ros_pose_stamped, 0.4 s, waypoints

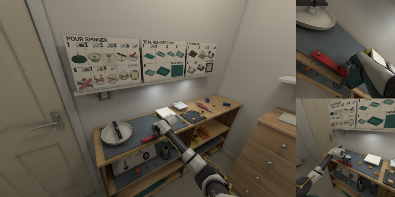R 516 -487 24, 0 0 -100, 99 -16 0, 22, tips 15 21 124, 15 73 125, 7 43 74, -10 40 66, -21 39 60. Base. Head -38 24. Camera 84 -62 618, 71 -55 -44, -61 -79 2
pose: {position: {x: 0.5159, y: -0.4869, z: 0.0242}, orientation: {x: 0.763, y: 0.646, z: -0.001, w: 0.000}}
gripper: {position: 0.0222}
thumb: {thumb_x: 0.0148, thumb_y: 0.0208, thumb_z: 0.1241}
index: {index_x: 0.0152, index_y: 0.0727, index_z: 0.1252}
middle: {middle_x: 0.0065, middle_y: 0.0434, middle_z: 0.0741}
ring: {ring_x: -0.0098, ring_y: 0.0402, ring_z: 0.0661}
little: {little_x: -0.0215, little_y: 0.0391, little_z: 0.0596}
base: {forward: 0.0000, left: 0.0000, turn_left: 0.000}
head: {pan: -0.655, tilt: 0.419}

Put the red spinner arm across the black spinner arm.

pose: {position: {x: 0.5161, y: -0.4868, z: 0.0245}, orientation: {x: 0.763, y: 0.647, z: -0.001, w: 0.000}}
gripper: {position: 0.0155}
thumb: {thumb_x: 0.0148, thumb_y: 0.0258, thumb_z: 0.1241}
index: {index_x: 0.0152, index_y: 0.0687, index_z: 0.1252}
middle: {middle_x: 0.0065, middle_y: 0.0433, middle_z: 0.0736}
ring: {ring_x: -0.0098, ring_y: 0.0399, ring_z: 0.0655}
little: {little_x: -0.0211, little_y: 0.0393, little_z: 0.0588}
base: {forward: 0.0001, left: -0.0002, turn_left: 0.000}
